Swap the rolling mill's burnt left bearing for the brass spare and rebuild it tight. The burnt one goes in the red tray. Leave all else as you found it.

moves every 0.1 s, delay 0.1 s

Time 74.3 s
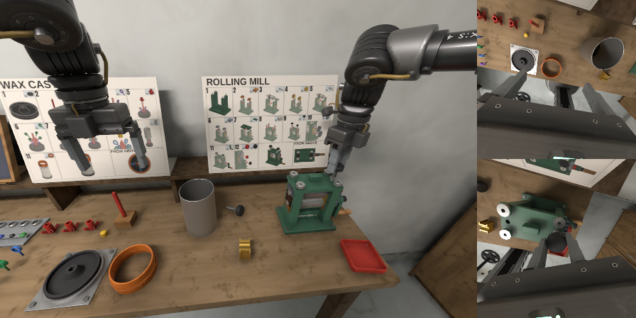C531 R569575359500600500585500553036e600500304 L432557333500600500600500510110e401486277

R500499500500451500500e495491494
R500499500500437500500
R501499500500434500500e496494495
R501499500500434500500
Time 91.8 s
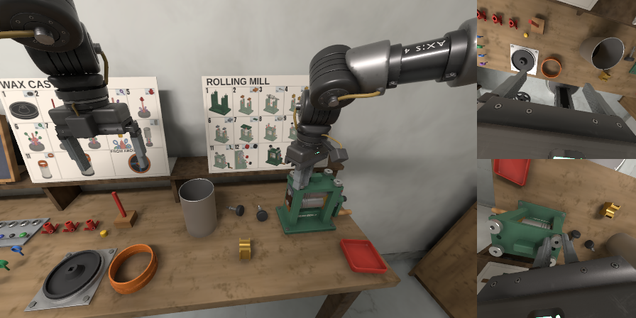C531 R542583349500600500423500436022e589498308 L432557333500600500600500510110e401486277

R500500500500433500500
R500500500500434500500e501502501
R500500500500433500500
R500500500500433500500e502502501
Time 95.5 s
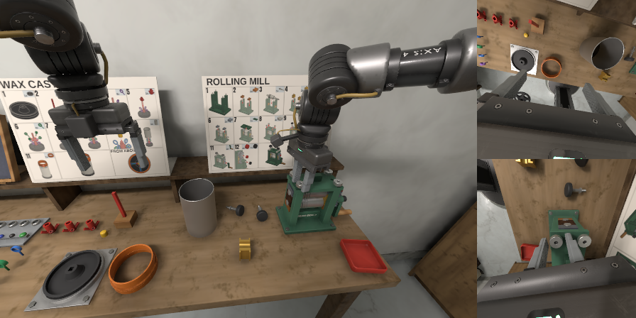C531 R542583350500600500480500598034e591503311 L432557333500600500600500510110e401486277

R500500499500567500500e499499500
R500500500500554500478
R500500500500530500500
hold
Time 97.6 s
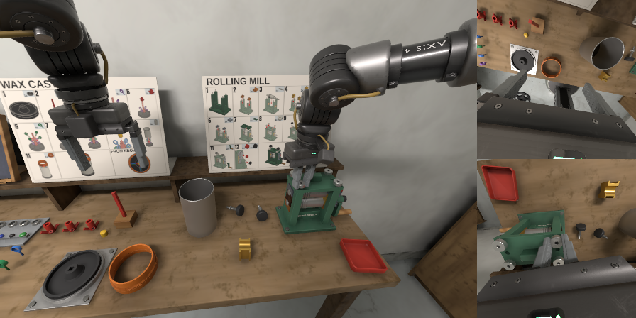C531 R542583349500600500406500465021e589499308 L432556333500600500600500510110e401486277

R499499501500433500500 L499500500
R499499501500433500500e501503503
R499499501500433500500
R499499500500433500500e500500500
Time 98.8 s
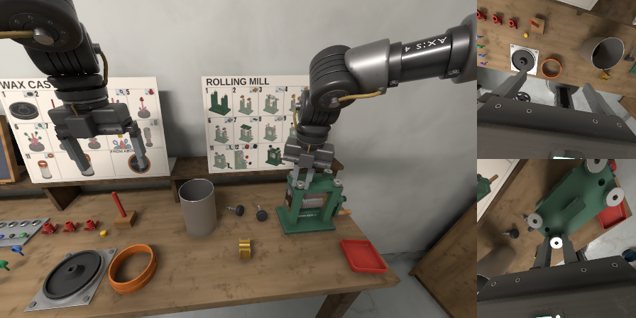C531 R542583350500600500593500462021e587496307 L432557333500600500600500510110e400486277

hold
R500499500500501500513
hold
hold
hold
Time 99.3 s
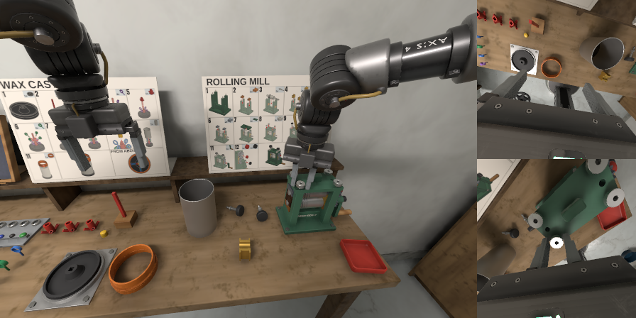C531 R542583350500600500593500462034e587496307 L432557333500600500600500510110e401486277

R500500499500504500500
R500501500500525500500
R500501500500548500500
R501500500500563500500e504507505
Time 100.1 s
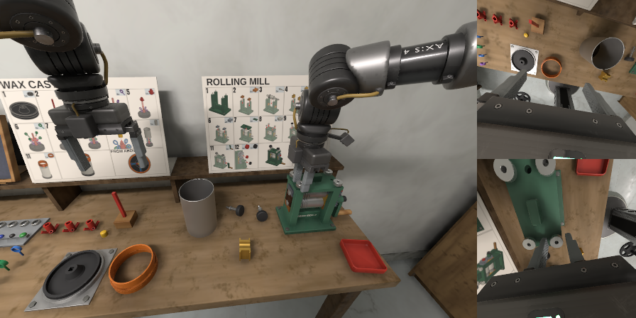C531 R543583349500600500510500400034e590500309 L432557333500600500600500510110e401486277

R500500501500567500500
R500500500500567500500e500500500
R500500499501567500500
R500500499501567500500e500500500
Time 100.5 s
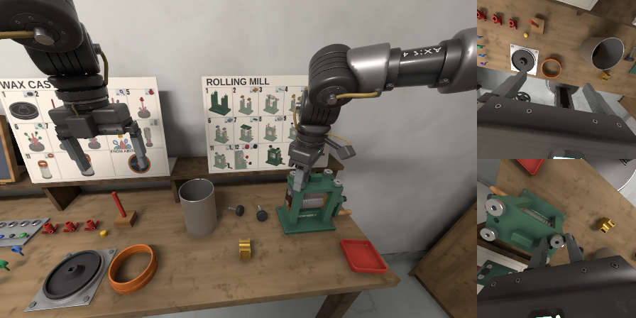C531 R542583350500600500428500430034e591502311 L432557333500600500600500510110e401486277

R500500500500567500500e499499499
R500500500500567500500
R500499500500567500500e499498499
R500499500500567500500e499498499
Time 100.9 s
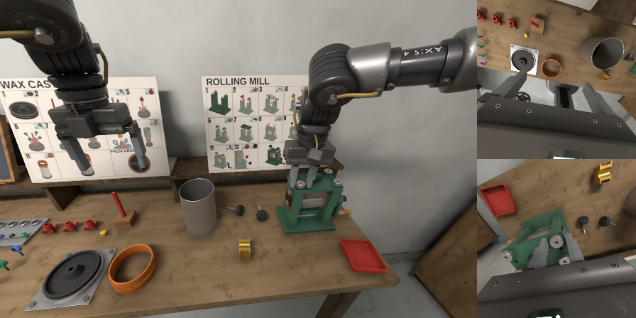C531 R542583350500600500403500524034e591502311 L432557333500600500600500510110e401486277

R500500500500566500500
R500500499500567500500e499500500
R500500500500567500500e499499499
R500500500500567500500
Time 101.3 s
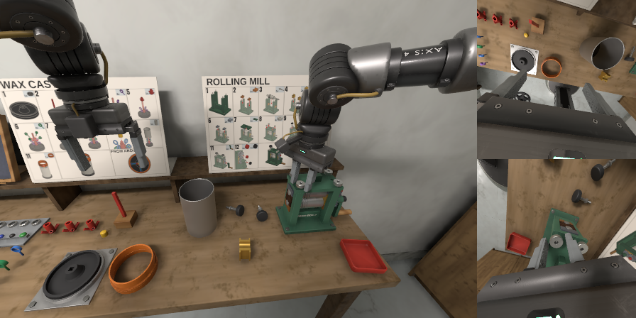C531 R542583350500600500449500586034e591502311 L432557333500600500600500510110e401486277

R500500500500566500500e500500500
R500500500500566500500e500499500
R500500499500562500478
R500500499500543500500
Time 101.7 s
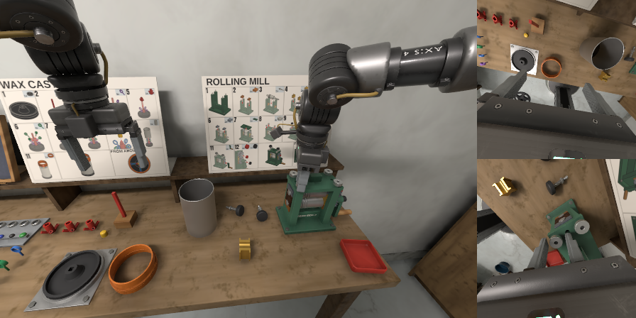C531 R542583350500600500534500594034e591502311 L432557333500600500600500510110e401486277

R500500500
hold
R500500500500496500500
R500500500500475500500e498495496
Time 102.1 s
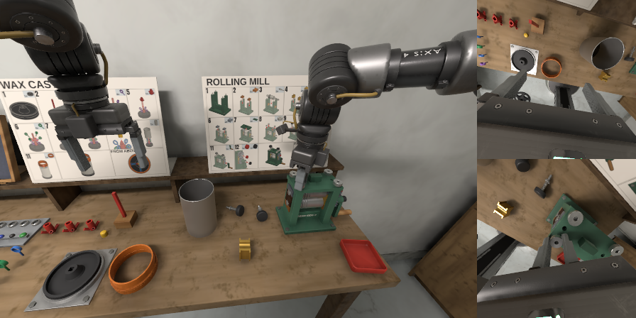C531 R542583350500600500558500582022e591504312 L432557333500600500600500510110e401486277

R500500500500452500500
R500500500500436500500
R500500500500433500500e495490494
R500500500500433500500
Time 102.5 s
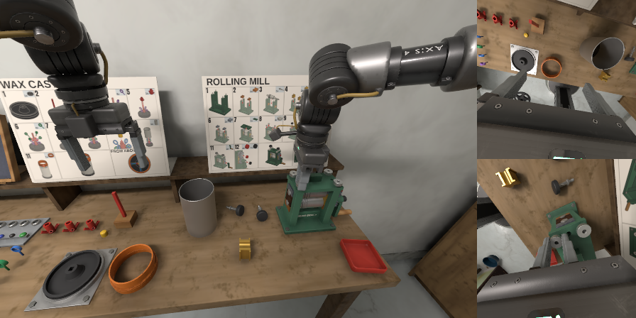C531 R542583350500600500498500600021e590501310 L432557333500600500600500510110e401486277

R501500500500434500500
R501500500500434500500e498498498
R500500500500434500500
R500500500500433500500e499499500
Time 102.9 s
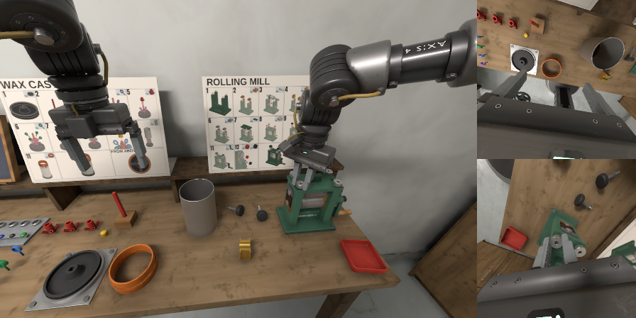C531 R543583349500600500421500561021e589499308 L432557333500600500600500510110e401486277

R500500500500433500500e500500501
R500500501500432500500
R500500501500432500500e500501501
R500500500500433500500
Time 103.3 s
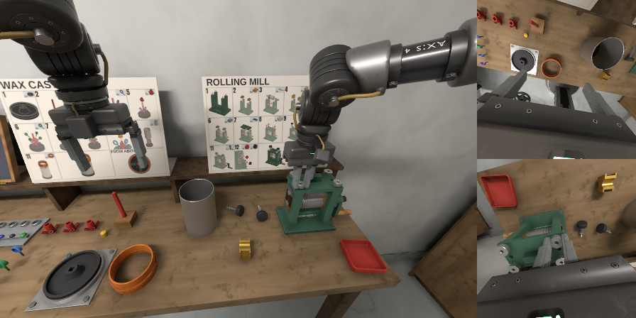C531 R542583349500600500403500476021e589498308 L432557333500600500600500510110e401486277

R500500500500433500500e499500499
R500500500500433500500e500501500
R500500500500433500500
R500500500500433500500e501502502
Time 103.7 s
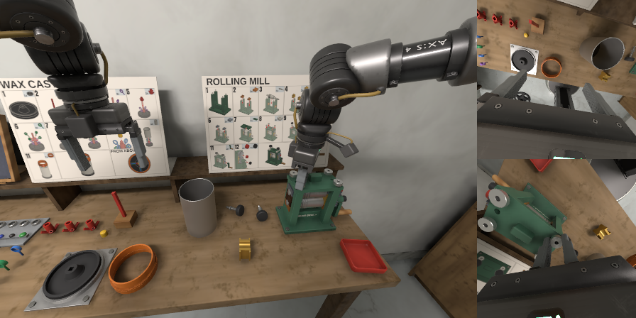C531 R543583349500600500459500409021e589498308 L432557333500600500600500510110e401486277

R500500500500433500500
R500500500500433500500e500501501
R500500500500434500500e500501501
R500500500500433500500
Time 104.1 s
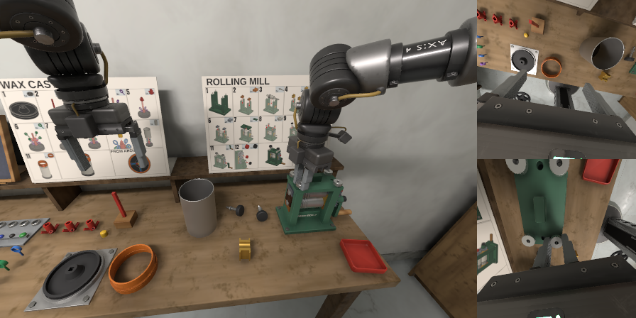C531 R543583350500600500545500411021e589498308 L432557333500600500600500510110e401486277

R500500500500436500500
R500500500500457500500
hold
hold
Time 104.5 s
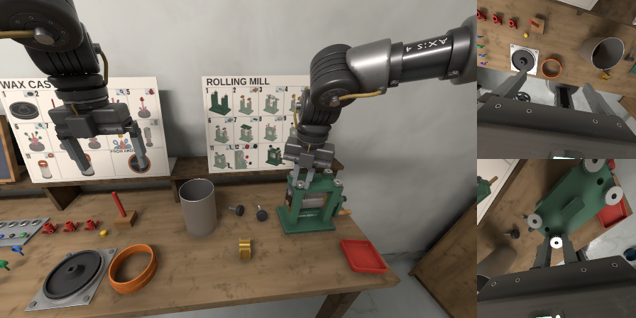C531 R543583350500600500592500461021e588497307 L432557333500600500600500510110e401486277

R500500500500500500500
hold
R500500500500500500513
hold
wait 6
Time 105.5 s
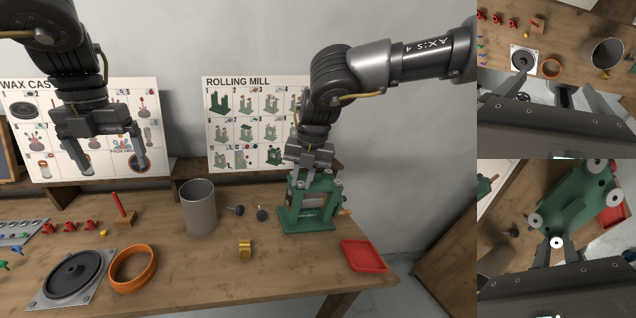C531 R542583350500600500593500462031e588497307 L432557333500600500600500510110e401486277

R500500500500513500500
R500500500500537500500
R500500500500557500500
R500500500500566500500
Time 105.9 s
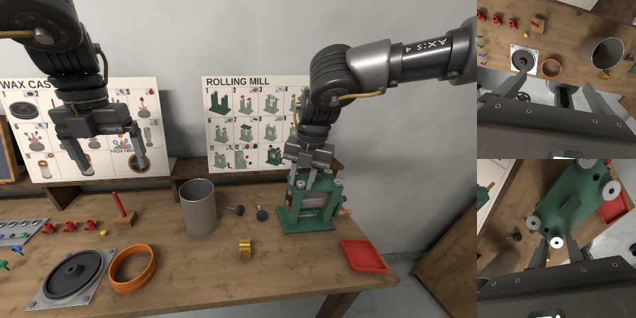C531 R542583350500600500583500445034e589498308 L432557333500600500600500510110e401486277

R500500499500567500500e503507505
R500500500500566500500
R500500500500566500500
R500500500500567500500e501501501
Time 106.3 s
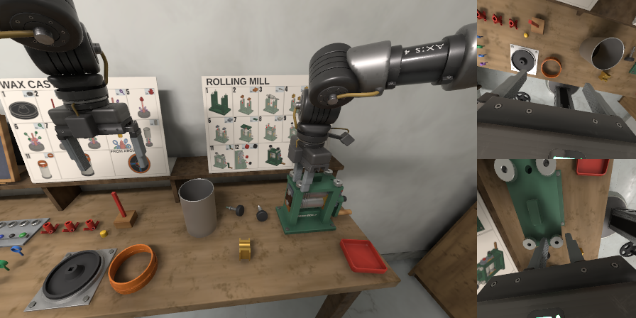C531 R542583350500600500510500400034e590501310 L432557333500600500600500510110e401486277

R500500500500568500500
R500499499500567500500e500500500
R500500499500567500500e500499499
R500500500500566500500
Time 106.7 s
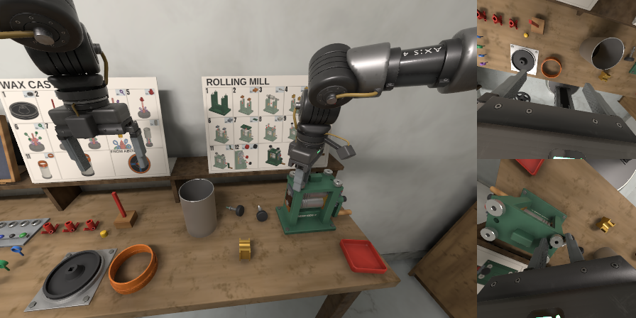C531 R542583350500600500421500439034e591502311 L432557333500600500600500510110e401486277

R500500500500567500500e499498499
R500500500500566500500e499498498
R500500499500566499500
R500499499500567499500e499500500
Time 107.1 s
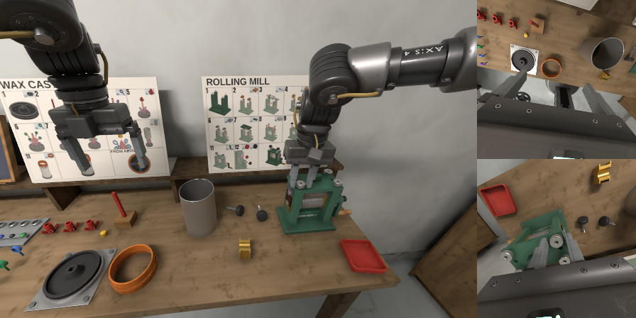C531 R542583350500600500401500513034e591502310 L432557333500600500600500510110e401486277

R500499500500568500500e500499500
R500500500501567500500
R500500500500567500500e500500500
R500500500500567500500e499499499
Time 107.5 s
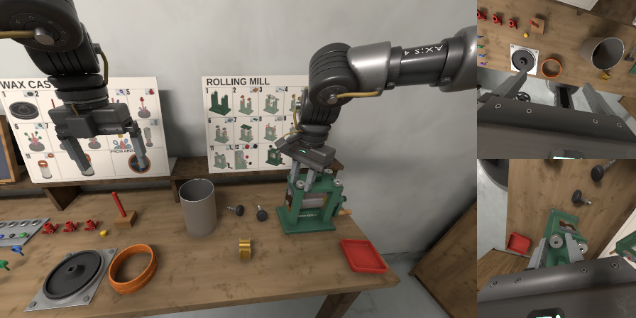C531 R542583350500600500458500591034e591503311 L432557333500600500600500510110e401487277

R500500500500567500500e499499499
R500500500500567500500e500499499
R500500500500553500478
R500499500500529500500
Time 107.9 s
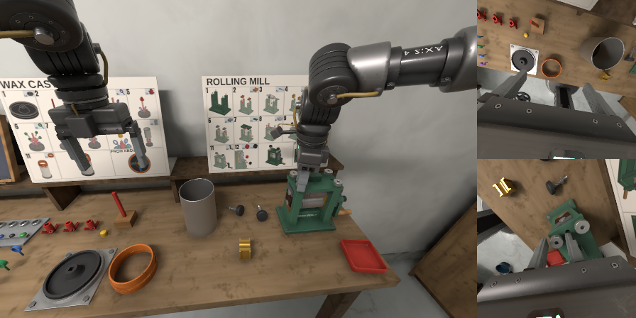C531 R542583350500600500545500589034e591502311 L432557333500600500600500510110e401486277

hold
hold
R501500500500500500500
hold
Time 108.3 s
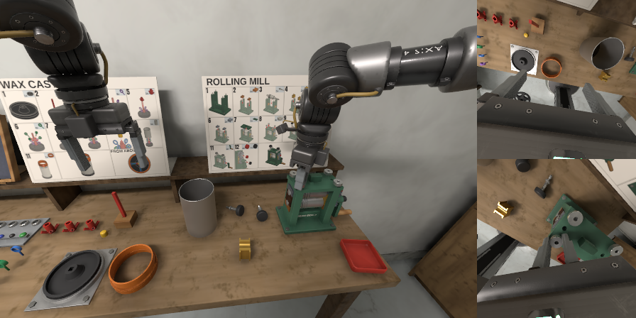C531 R542583350500600500558500582022e591502311 L432557333500600500600500510110e401486277

R500500500500487500500
R500500500500463500500e497493496
R500500500500443500500
R501500500500435500500
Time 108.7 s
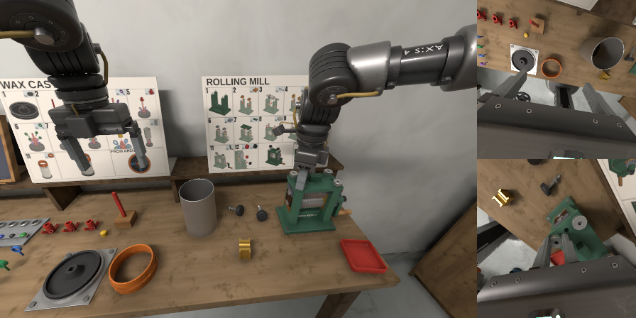C531 R542583350500600500531500595022e590501310 L432557333500600500600500510110e401487277

R501500500500433500500e495491493
R501500500500433500500e497496497
R501500500500432500500
R501500500500433500500e499500500
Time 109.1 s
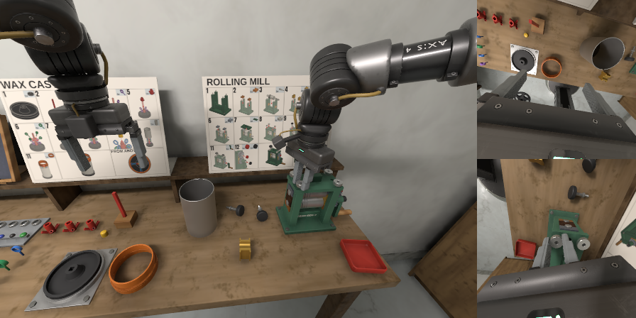C531 R543583350500600500446500584022e589498308 L432557333500600500600500510110e401486277

R500500500500433500500e499501501
R500500501500434500500
R500500501500433500500e499501501
R500500501500432500500
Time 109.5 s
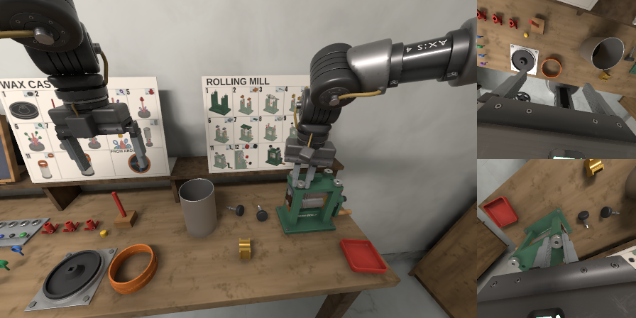C531 R542583349500600500400500510022e589498308 L432557333500600500600500510110e401486277

R500500501500432500500e499499499
R500500501500433500500e500501501
R499500501500433500500
R499500501500433500500e500500501
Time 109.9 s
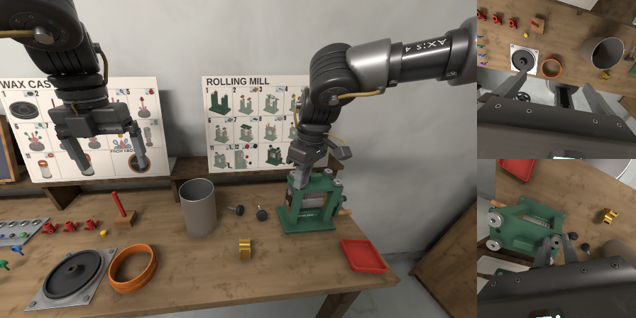C531 R543583350500600500431500428022e589498308 L432556333500600500600500510110e401486277

R499500501500433500500
R499500500500433500500e501501500
R499500500500433500500e502502501
R499500500500433501500
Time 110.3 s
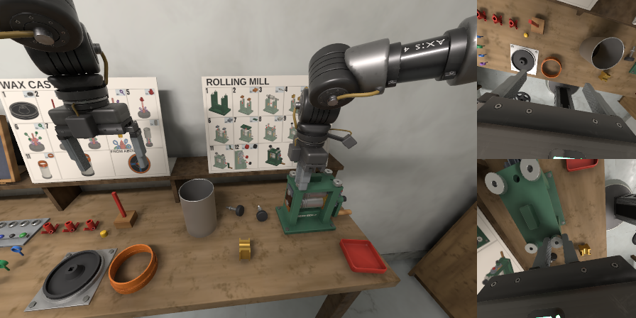C531 R542583350501600500524500403022e588498308 L432557333500600500600500510110e401486277

R499500500500433501500
R499499500500432500500
R499498500500445500500
R499498500500470500500
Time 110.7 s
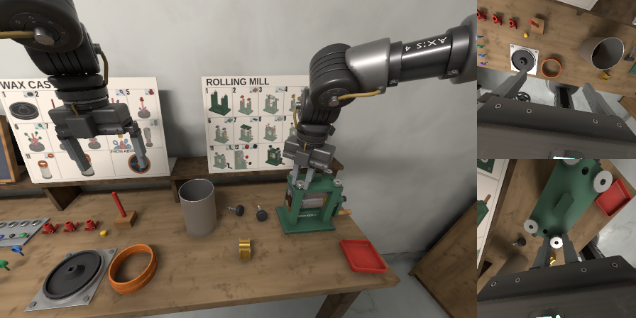C531 R542583350500600500589500455022e587496307 L432557333500600500600500510110e401486277

R500498500
R500499499500499500500
hold
R500499500
R500494500
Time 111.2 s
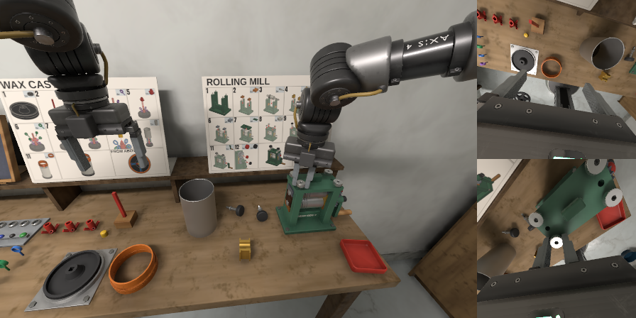C531 R542582350500600500593500462022e587496306 L432557333500600500600500510110e401486277

R499488499500501500500
R495486493500505500500
R490487485500512500500
R485495476500526500500
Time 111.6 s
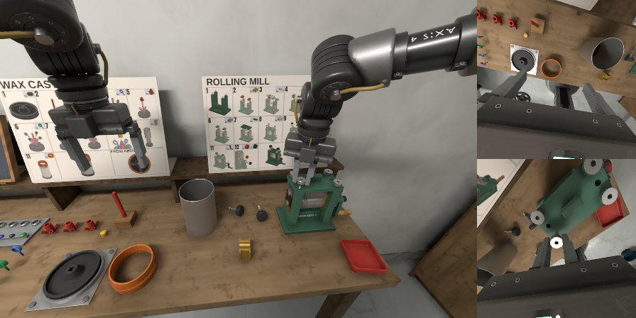C531 R542579349500600500592500460022e587494305 L432557333500600500600500510110e401486277

R480502470500540500500
R478510466500552500500
R477516465500558500500
R479525469500562500500e498519519
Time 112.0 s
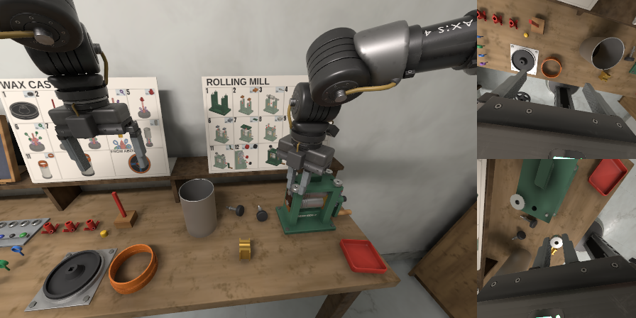C531 R535579338500600501564500423022e587495305 L432557333500600500600500510110e401486277

R482533474499563501500e496523523
R486541480500565501500e494527525
R490545485500565501500e492527524
R493547489500565500500e490529524
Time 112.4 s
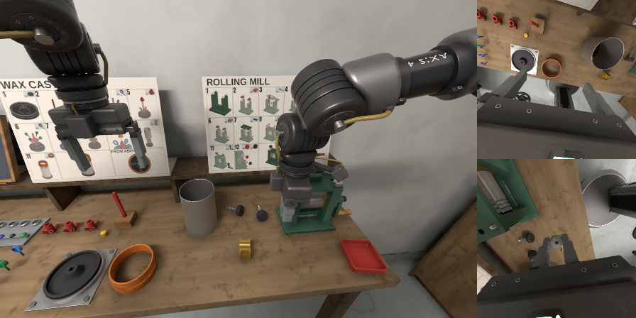C531 R528591328500600500485500401022e586502313 L432557333500600500600500510110e401486277

R495547492500564500500e490530523
R496546494500562500500e490532522
R498545496501558500500e491532520
R499540498501545500500e492529517
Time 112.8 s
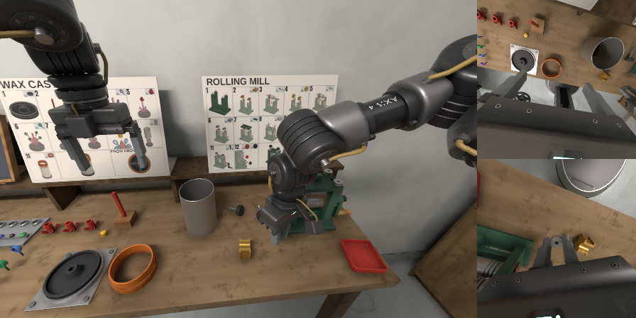C531 R525609324500600500415500447022e581514322 L432557333500600500600500510110e401486277

R500535499501529500500e493526514
R500525500500514500500e496519510
R500518499
R500510500
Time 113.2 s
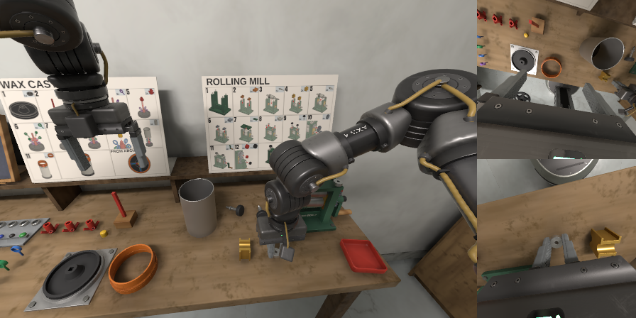C531 R525623324501600500401501489022e578525328 L432557333500600500600500510110e401486277

R500505500500500500512
R500502500
hold
hold
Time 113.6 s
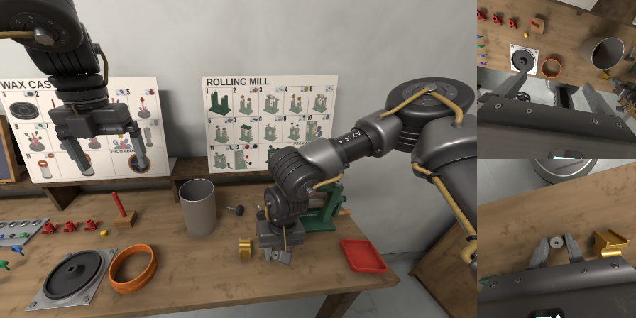C531 R525626324500600500400500490034e578527329 L432557333500600500600500510110e401486277

hold
hold
R500490499
R500478500500502500500
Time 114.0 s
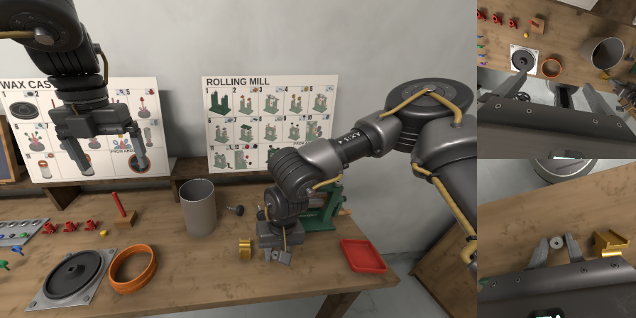C531 R525625324501600500401501490034e578526329 L432557333500600500600500510110e401486277

R501464501501509500500
R502456501501520500500
R504452503500537500500e514467480
R505451505500551500500e515469479
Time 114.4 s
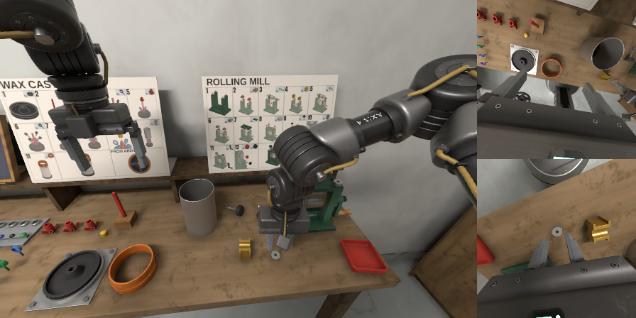C531 R525612324500600501400500508034e581519325 L432557333500600500600500510110e401486277

R508452509500560500500e516472478
R512453511500562500500e517476479
R516455515500563500500e517478479
R520458518500562500500e515475476
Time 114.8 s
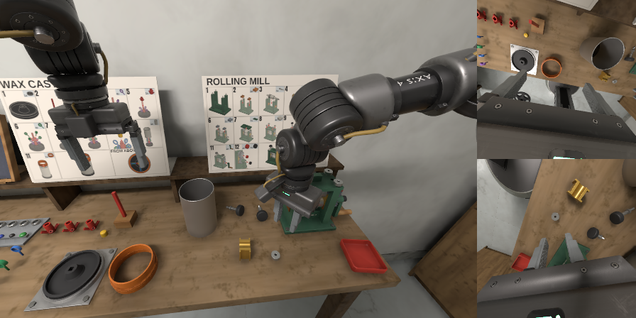C531 R529593327500600500436500576034e587508316 L432557333500600500600500510110e401486277

R524464523500562500500e512475474
R527468526500562500500e510479477
R531474530500563500500e509486482
R533480532500562500500e507490487
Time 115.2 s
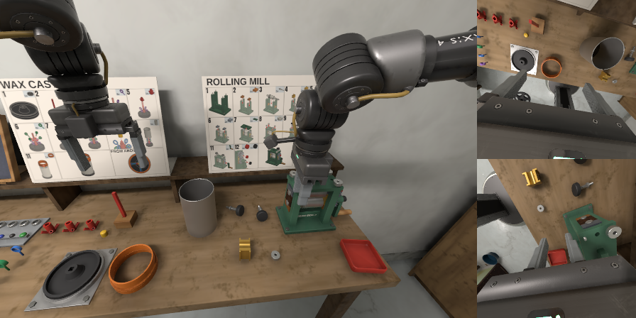C531 R539579337500600500514500599034e593499307 L432557333500600500600500510110e401486277

R535486534500562500500e506497494
R536490534500562499500e503499497
R537493534500562499500e501501501
R536496535500561499500e500504504
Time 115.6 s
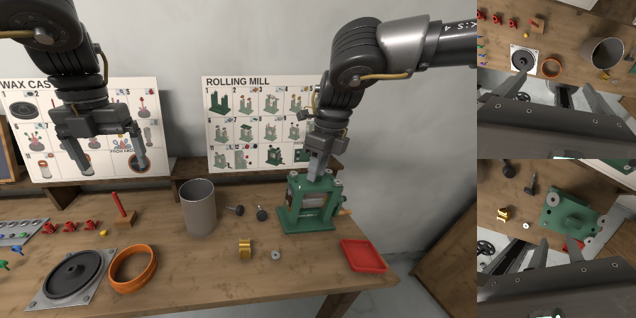C531 R552574350500600500583500555034e595497304 L432557333500600500600500510110e401486277

R534500533501556500500e502510509
R532506531501550499500e502514512
R525514524501535499500
R517521516500521499500
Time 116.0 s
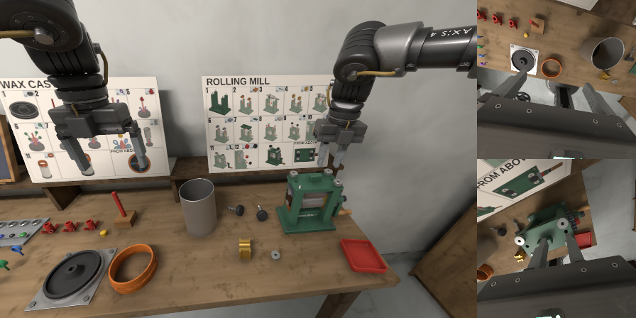C531 R565574362500600500599500486034e596500306 L432557333500600500600500510110e401486277

R509523508500509500500
R503519503
R500513500
R500508500501499500478
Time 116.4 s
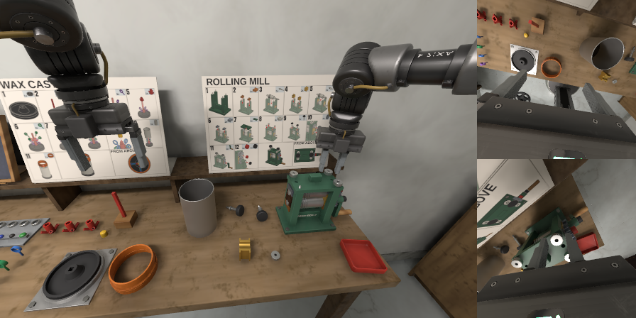C531 R568582365500600500596500473034e598506310 L432557333500600500600500510110e401486277

hold
R500501500500500500500
hold
hold
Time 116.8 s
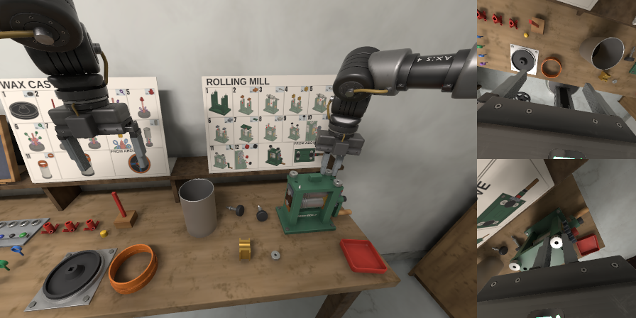C531 R569584365500600500597500474021e599507311 L432557333500600500600500510110e401486277

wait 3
R499499500
hold
hold
R499499500500476500500
R499499500500451500500e494491496
R499499500500435500500
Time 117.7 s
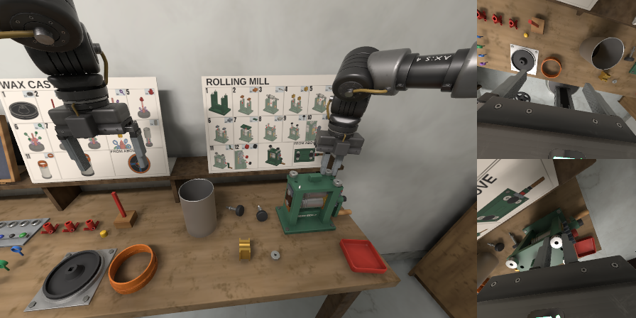C531 R568584365500600500600500492021e598506311 L432557333500600500600500510110e401486277

R499499500500434500500
R499499500500435500500
R499499500500434500500e499500500
R499499500500434500500
